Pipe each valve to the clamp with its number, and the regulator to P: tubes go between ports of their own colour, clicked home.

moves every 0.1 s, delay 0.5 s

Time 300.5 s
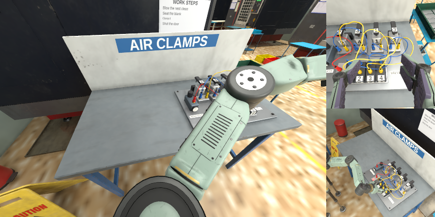C545 R630557354483565574598504519080e553540308 E496544

hold
hold
hold
hold
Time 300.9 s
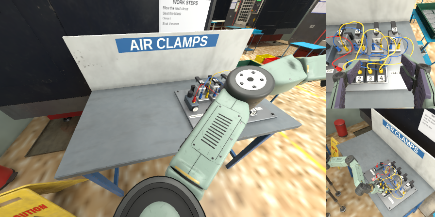C545 R630557354483565574598504519080e553540308 E496544

hold
hold
hold
hold
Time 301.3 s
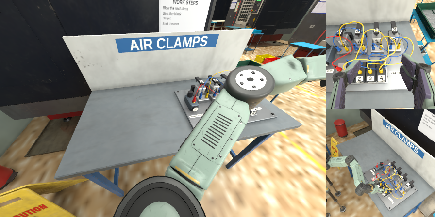C545 R630557354483565574598504519080e553540308 E496544

done
